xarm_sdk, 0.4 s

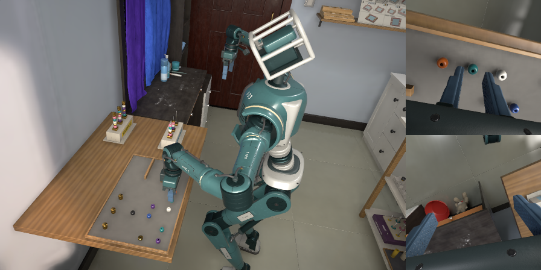R 302 -291 300, 0 0 -100, 0 100 0, 110. L 293 392 44, -1 0 -100, -19 98 0, 28. Base. Camera -13 1121 883, 23 -79 -57, -94 -34 10
right.set_servo_cartesian([302.0, -291.3, 299.7, 179.8, -0.2, 180.0])
right.set_gripper_position(850)
left.set_servo_cartesian([293.5, 391.5, 44.3, 179.9, -0.4, -169.3])
left.set_gripper_position(216)
base.move(0.0, 0.0, 0.0)

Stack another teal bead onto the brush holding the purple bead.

right.set_servo_cartesian([302.1, -291.3, 299.7, 179.8, -0.2, 180.0])
left.set_servo_cartesian([293.6, 390.4, 21.2, 179.9, -0.4, -169.3])
